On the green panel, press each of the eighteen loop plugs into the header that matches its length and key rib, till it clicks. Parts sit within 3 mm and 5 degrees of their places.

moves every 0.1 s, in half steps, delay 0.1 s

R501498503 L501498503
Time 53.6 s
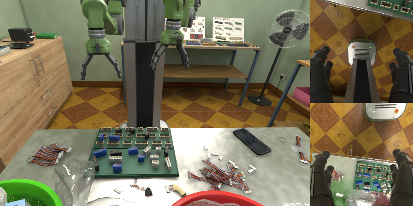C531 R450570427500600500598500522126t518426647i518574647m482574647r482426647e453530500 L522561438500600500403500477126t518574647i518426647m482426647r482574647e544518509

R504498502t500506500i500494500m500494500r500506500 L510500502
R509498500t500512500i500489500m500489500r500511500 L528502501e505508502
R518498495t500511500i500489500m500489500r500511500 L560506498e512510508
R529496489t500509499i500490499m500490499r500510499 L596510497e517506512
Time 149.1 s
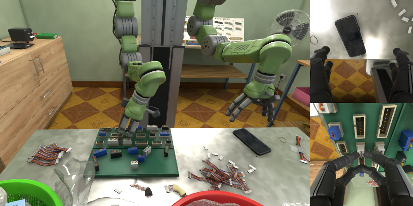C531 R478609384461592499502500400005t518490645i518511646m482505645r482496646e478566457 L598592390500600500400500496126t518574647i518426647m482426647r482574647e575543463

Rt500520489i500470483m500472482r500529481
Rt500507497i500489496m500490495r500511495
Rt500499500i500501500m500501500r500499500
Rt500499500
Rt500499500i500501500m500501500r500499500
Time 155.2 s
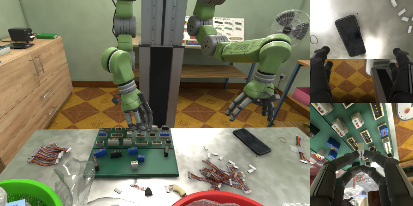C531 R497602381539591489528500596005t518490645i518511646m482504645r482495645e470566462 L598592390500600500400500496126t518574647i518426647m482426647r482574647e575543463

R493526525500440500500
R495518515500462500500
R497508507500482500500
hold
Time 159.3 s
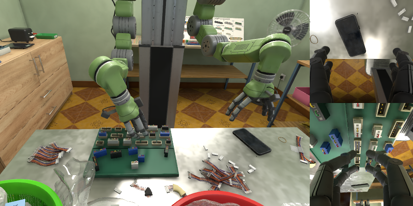C531 R494604375540591508486498599018t519483646i518517647m482516646r482483646e469560449 L598592391500600500400500496126t518574647i518426647m482426647r482574647e575543463

R488500444496480500500
R495498482
hold
R500496504497500501500
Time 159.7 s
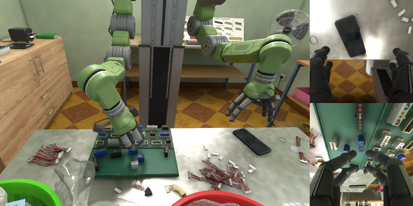C531 R492604364539591511473500596018t519483646i518517647m482516646r482483646e469553435 L598592390500600500400500496126t518574647i518426647m482426647r482574647e575543463

R499500502
R500514500
R499526502
R501524503
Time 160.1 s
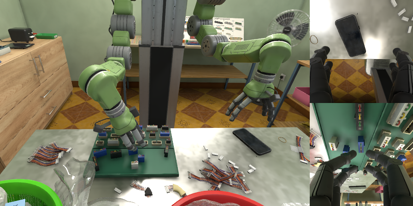C531 R492607365539591511473500596018t519483646i518517647m482516646r482483646e469554435 L598592390500600500400500496126t518574647i518426647m482426647r482574647e575543463

R499514502t500502500i500496499m500498500r500502500
R499506502t500504500i500494499m500496500r500504500
Rt500504500i500495500
Rt500504500i500496500m500496500r500504500
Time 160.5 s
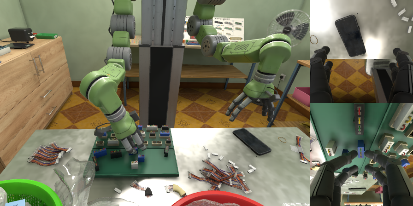C531 R492609365539591511473500596011t519486646i518513646m482513646r482486646e469555435 L598592390500600500400500496126t518574647i518426647m482426647r482574647e575543463

Rt499500500i500499500m500496500r500504500
Rt500499500i500501500m500496501r500504501
Rm500496501r500504501
Rm500495500r500505500
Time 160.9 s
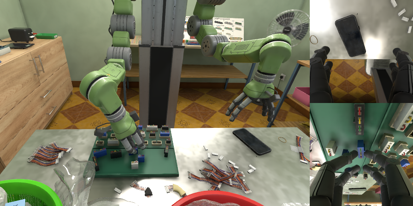C531 R492609364539591511473500596012t519486647i518513647m482509647r482490647e469555435 L598592390500600500400500496126t518574647i518426647m482426647r482574647e575543463

Rt500501499i500498499m500498499r500502499
Rt500512495i500483493m500484492r500516492
Rt500502500i500498500m500497500r500503500
Rt500506498i500491497m500490496r500510496
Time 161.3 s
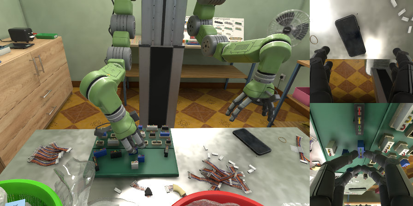C531 R492609365539591511473500596008t519488646i518512646m482506646r482494646e469555435 L598592390500600500400500496126t518574647i518426647m482426647r482574647e575543463

Rt500516492i500476487m500475485r500525485
Rt500526485i500463476m500463473r500537473
R499496502t500526484i500463475m500463472r500537472
R501484503t500526485r500537473
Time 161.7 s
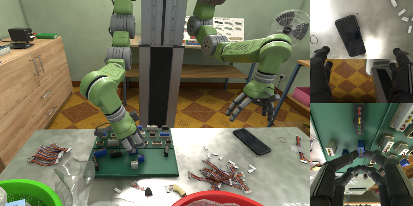C531 R492609364539591511473500596006t519489645i518510646m482504646r482495646e469555435 L598592390500600500400500496126t518574647i518426647m482426647r482574647e575543463

R500468504
R496458518500504500500
R493460536500508500500
R486474566500514500500
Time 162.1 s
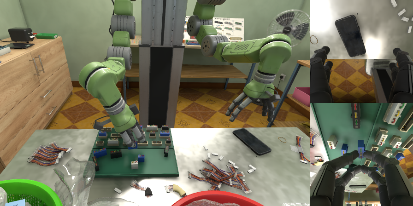C531 R492602368539591509476501597005t519489645i518510646m482504646r482495646e469555439 L598592390500600500400500496126t518574647i518426647m482426647r482574647e575543463

R480490594501520498500
R477500610501524498500
R478502608503522499500
R485516583503516499500
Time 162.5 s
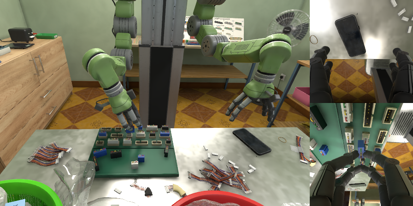C531 R487600388541591502492501600005t519489645i518510646m482504646r482495646e468563461 L598592391500600500400500496126t518574647i518426647m482426647r482574647e575543463

R491528551502510501500
R496530524502504501500
R499520508
R499510502503500499500
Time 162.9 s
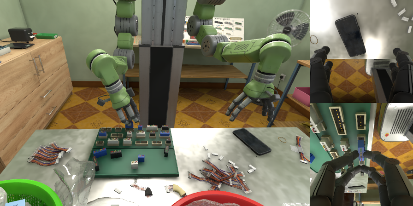C531 R486605395541591501497501600005t519489645i518510646m482504646r482495646e468565469 L598592390500600500400500496126t518574647i518426647m482426647r482574647e575543463

hold
hold
hold
R501502503501498503500
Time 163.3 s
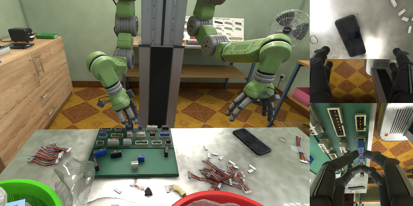C531 R486606395541591502497500600005t519489645i518510646m482504646r482495646e468565469 L598592390500600500400500496126t518574647i518426647m482426647r482574647e575543463

R501504503501494503500
R501508503
R501512503
R501516503
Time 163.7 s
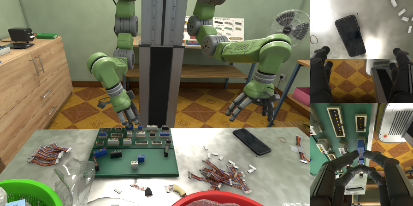C531 R486608395540592503494499600005t519489645i518510646m482504646r482495646e468565468 L598592390500600500400500496126t518574647i518426647m482426647r482574647e575543463

R500520504
R500528504
R500532504
R500526504
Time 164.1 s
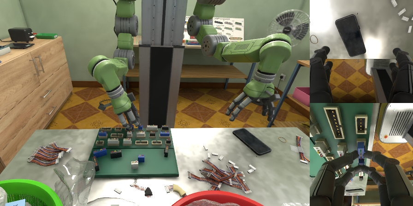C531 R486610395539592502494500600005t519489645i518510645m482504646r482495646e468566468 L598592391500600500400500496126t518574647i518426647m482426647r482574647e575543463

hold
R498506504
R498494504
R498492504
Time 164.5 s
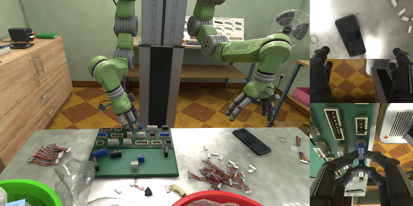C531 R486610395539592503494499600005t519489645i518510645m482504646r482495646e468566468 L598592390500600500400500496126t518574647i518426647m482426647r482574647e575543463

hold
hold
hold
R499496502t500520489i500471483m500471481r500529481
